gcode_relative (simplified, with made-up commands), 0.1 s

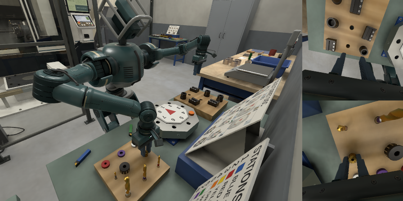R 443 -281 857, 0 0 -100, -13 -99 0, 21. L 387 337 1038, 0 0 -100, -14 -99 0, 36. Base. Camera 687 -593 1350, -51 69 -51, 79 61 4

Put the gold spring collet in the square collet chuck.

T1 G91 G1 X-2.2 Y3.4 Z16.4 A0.0 B0.0 C0.0 S0.0
